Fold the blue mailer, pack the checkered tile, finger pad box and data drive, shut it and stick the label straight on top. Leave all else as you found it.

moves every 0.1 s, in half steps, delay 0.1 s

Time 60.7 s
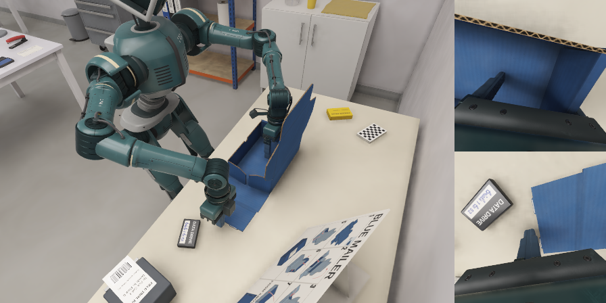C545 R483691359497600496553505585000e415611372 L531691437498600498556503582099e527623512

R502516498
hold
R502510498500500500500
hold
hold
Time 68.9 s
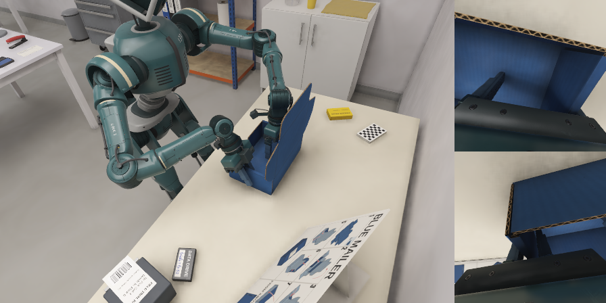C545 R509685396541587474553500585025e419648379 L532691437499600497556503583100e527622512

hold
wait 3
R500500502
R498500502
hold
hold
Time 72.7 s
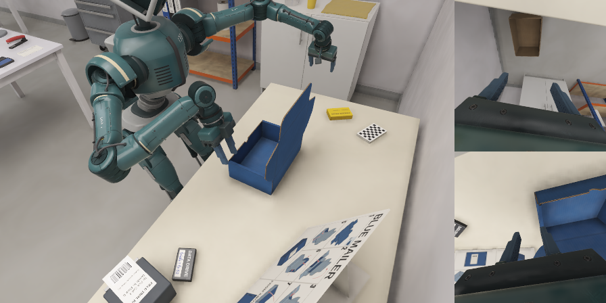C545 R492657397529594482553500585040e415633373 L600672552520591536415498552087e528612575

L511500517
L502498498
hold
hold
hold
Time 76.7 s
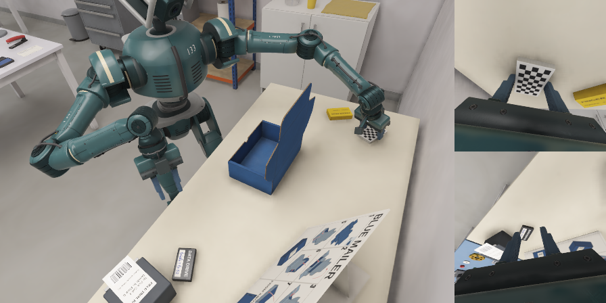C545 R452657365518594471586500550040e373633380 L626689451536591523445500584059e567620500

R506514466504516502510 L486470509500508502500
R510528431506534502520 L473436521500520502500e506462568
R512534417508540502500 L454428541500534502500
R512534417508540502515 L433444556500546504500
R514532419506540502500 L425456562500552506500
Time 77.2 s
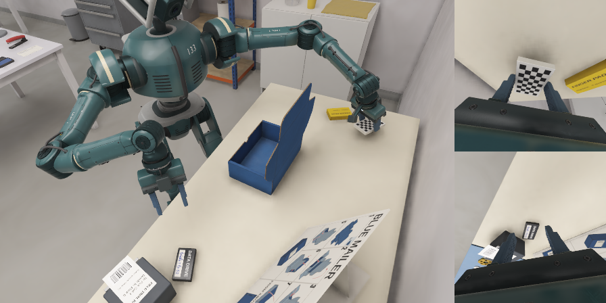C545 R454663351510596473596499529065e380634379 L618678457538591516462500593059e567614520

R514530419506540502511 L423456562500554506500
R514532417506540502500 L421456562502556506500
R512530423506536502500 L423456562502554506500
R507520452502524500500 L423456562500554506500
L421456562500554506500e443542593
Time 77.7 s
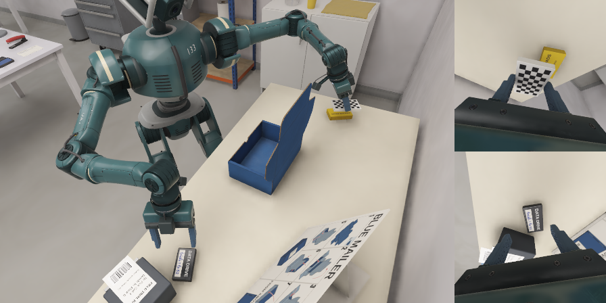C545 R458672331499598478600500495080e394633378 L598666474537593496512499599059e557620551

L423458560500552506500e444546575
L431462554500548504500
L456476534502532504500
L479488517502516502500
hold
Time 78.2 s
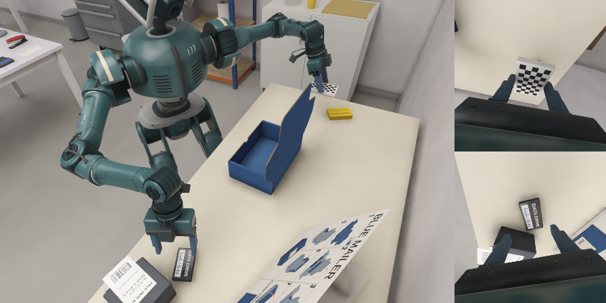C545 R458672330499597477600499493080e394634378 L582657486530594483548500587059e546628565

hold
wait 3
R502498500 L500498502
L500498504
hold
hold
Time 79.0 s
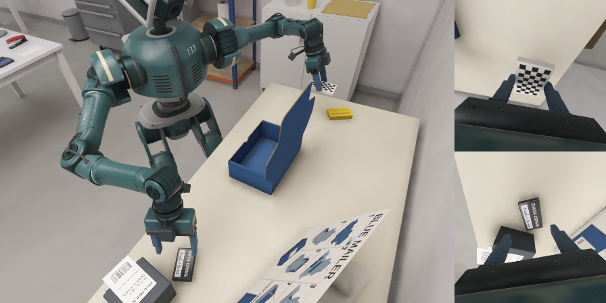C545 R458672330499597477600499493080e394634378 L581657487530594483549500587059e545629565

hold
R508538498
R514576497500502502496
R512586497
R506566498500502500465
R502542500
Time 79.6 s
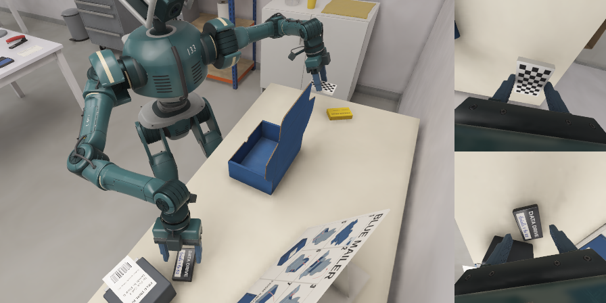C545 R460686329498597478600500492072e397640379 L581657487530594483549500587059e545629565

R500522500500500500500
R500508500
R500504500
hold
hold
R500464504
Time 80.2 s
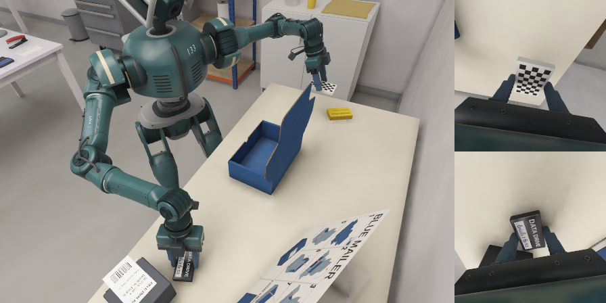C545 R460690329498597478600500492051e397641380 L581657487530594483549500587059e545629565

R503424512e498476494
R503400526500498500500
R502404542500492500500
R491422559496476500500
R478442575492460498500
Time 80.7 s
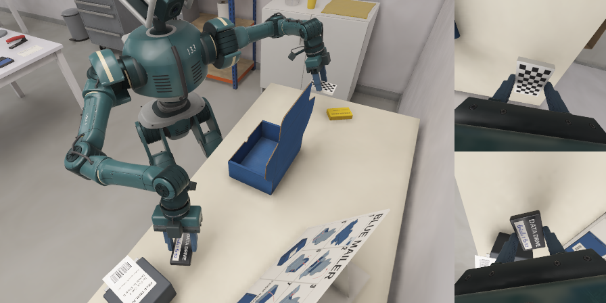C545 R461669336499597477600500497051e393634378 L581657487530594483549500587059e545629565

R471458586492452498500
R469466588492448498500
R469470590492444498500 L500500500
R471474586492448498500
R481484555494466498500
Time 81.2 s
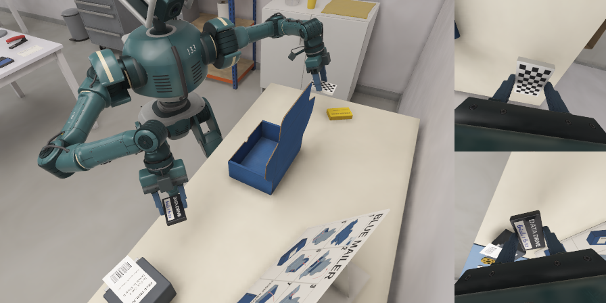C545 R453659359514594470591500542051e373633380 L581657487530594483549500587059e545629565

R493496520
hold
hold
B500500501
B497498508
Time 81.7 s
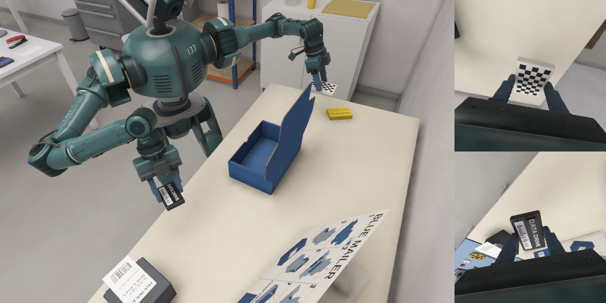C545 R451658364517594470586500551051e372632380 L581657487530594483549500587059e545629566

B493494522
B488490538
B485487551
B482484560
B480481568
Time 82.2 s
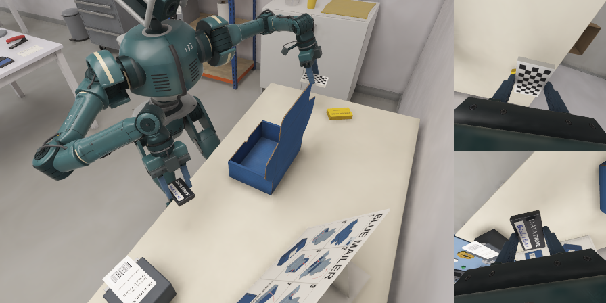C545 R461658369521594473579500561051e381632375 L574657508532594487538500592059e525629584

B479480571
R498498500500500500500 B479481571
B480482567
B482484559
B486487548
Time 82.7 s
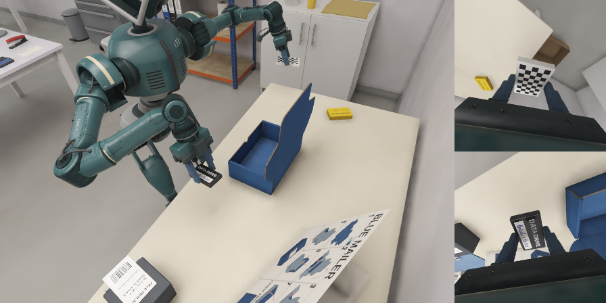C545 R477657384527594479561500579051e399632368 L551657547534594495513500599059e485629607

B490491535
B494496520
hold
hold
hold
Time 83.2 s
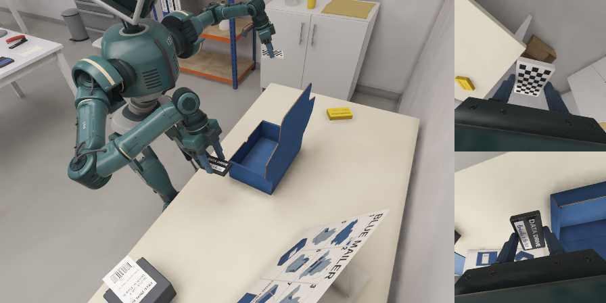C545 R482657390529594481553500585051e404632368 L541657559534594499504500600059e474629612

hold
R500500500
hold
hold
hold
L496502456500506498500
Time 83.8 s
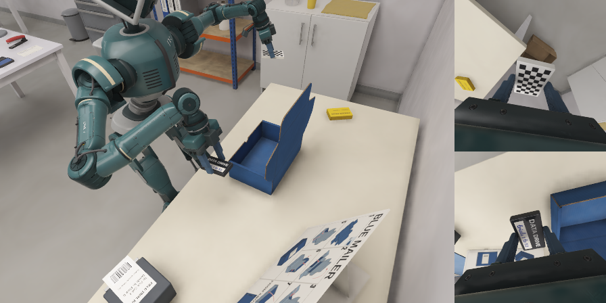C545 R482658390529594481553500584051e404632368 L541657559534594499504500600059e474629612

L489504410500510498500
L488504390500512498500
L488504390498514498500
L486504393498514498500
L486502393498514498500
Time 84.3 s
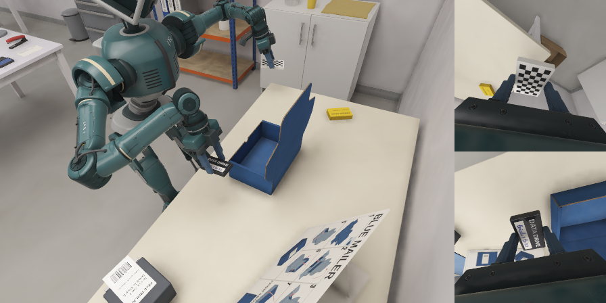C545 R482658390529594481553500584051e404632368 L538658532536593495515500599059e491620604

L488502392498514498500
L488504390498514498500e576460428
L488504390498512498500e572456422
L488502392500512498500
L486504393500514498500
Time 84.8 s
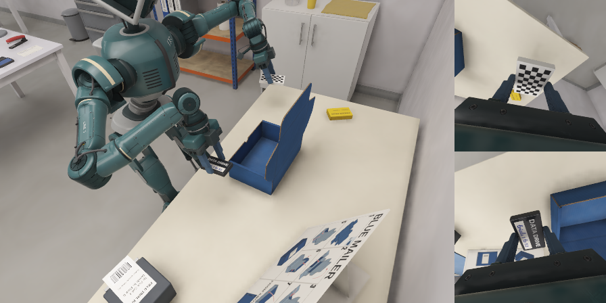C545 R482658390529594481554500584051e404632368 L535659503536593490527500596059e511609584

L486504395498514498500
L488502394498514496500
L488502392498514496500
L488504392498514498500e529486398
L488504392498512498500e521486401
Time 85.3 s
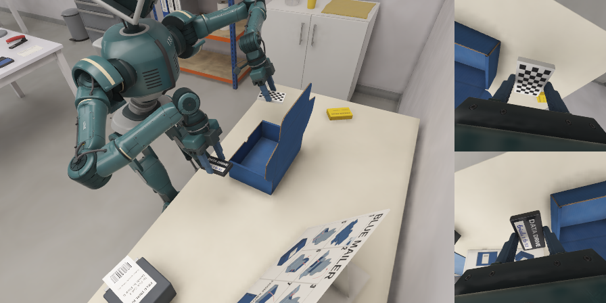C545 R482658390529594481554500584051e404632368 L531661474536592485539500592059e523604557

L486504395498512498500e513490399
L486504395500514498500e507496401
L488502394498514496500e501500404
L488502394498512496500e495504408
L488504396498512498500e489506410
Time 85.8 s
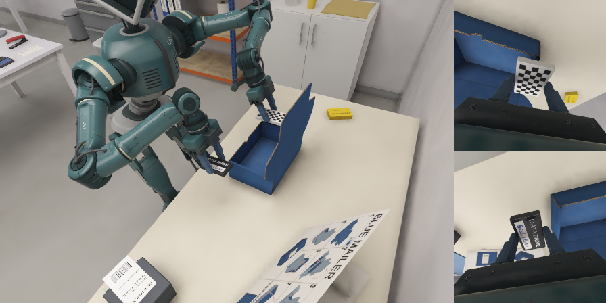C545 R482658390529594481553500584051e404632368 L528662445536591480549500587059e524603529

L489502408500512498500e486506423
L495500442500508498500e489504453
L499500474498504498500e495500480
L502498494
hold
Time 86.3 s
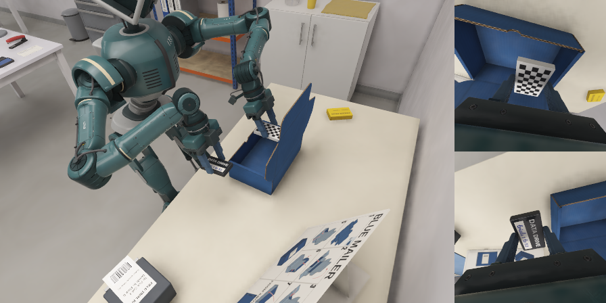C545 R482658390529594481553500585051e404632368 L526663431536590477554500584059e522604517

hold
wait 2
L508540498
L514580495500498500500
L512600495
L504594498e499542484
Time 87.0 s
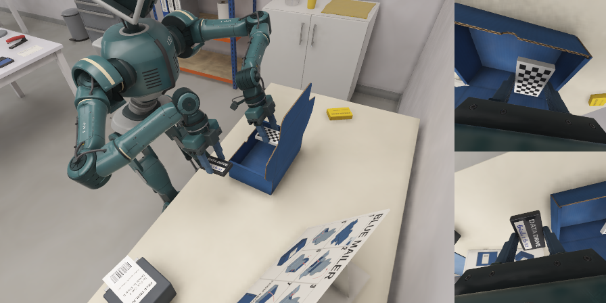C545 R482658390529594481553500585051e404632368 L528674431536591477554500584059e522612516

L498574500500500500500e500534492
L500548500500500500513e500526496
L500522502e500512498
L500508502
L500500500
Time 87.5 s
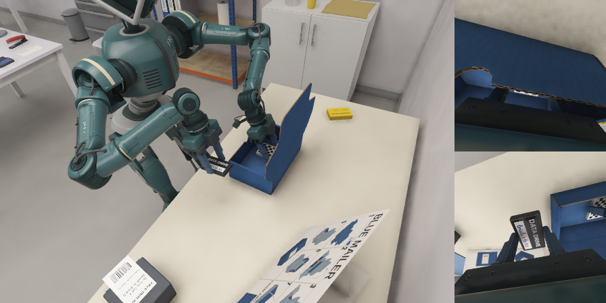C545 R482658390529594481553500585051e404632368 L528688431536591477554500584072e522617514

L500500500
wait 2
L498456502
L500414508
L509400520500496500500e504446528
L520412533500494500505e504450536
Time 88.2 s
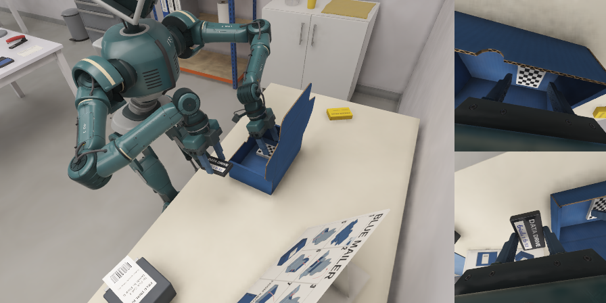C545 R482658390529594481553500585051e404632368 L528676432536591477553500585072e523610518

L539432552500490500500e507462552
L554458567500486502506
L566480577500484502500
L568494576502484500500
L570500574502484500500e503500562
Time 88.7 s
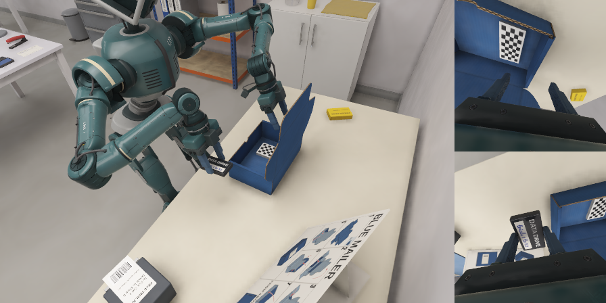C545 R482658390529594481553500585051e404633368 L541663448538591481543500590079e525605535

L576502574500482500503e501502558
L580502572500482500500e499504554
L580504568500482500500
L582502564500482500500
L583504560502482500500
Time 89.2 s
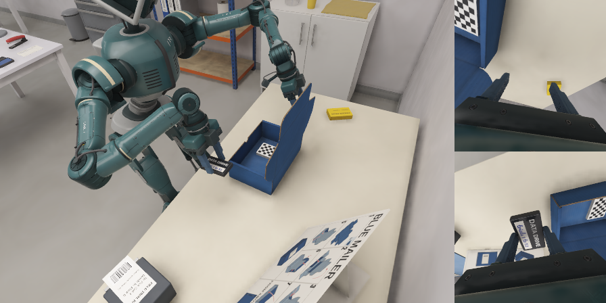C545 R482658390529594481553500585051e404633368 L562664467540591488528500596082e525607548

L589508553502482498500
L592510543500480498500e502508494
L596514533500478500500e504508472
L595516523500478500500
L595518515500478498500
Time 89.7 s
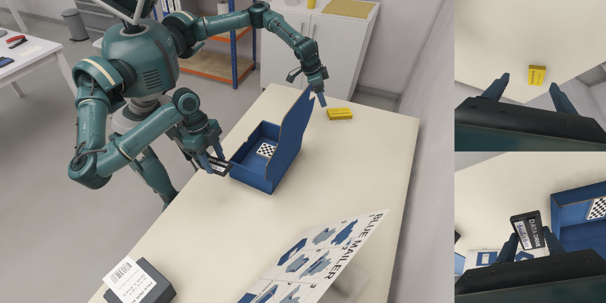C545 R482657390529594481553500584051e404632368 L587667479541591496510500600082e526610544

L587516511500480498500
L556510505500488498500
L524504499500496498500
L508500498
hold
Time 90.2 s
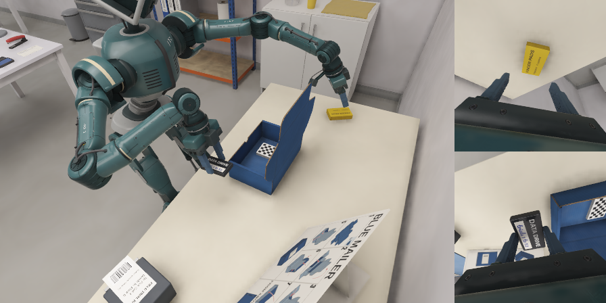C545 R482658390529594481553500585051e404632368 L602670481542591501498500600082e526614533

hold
hold
L502542504500498500500
L504582506500498500496
L502592504
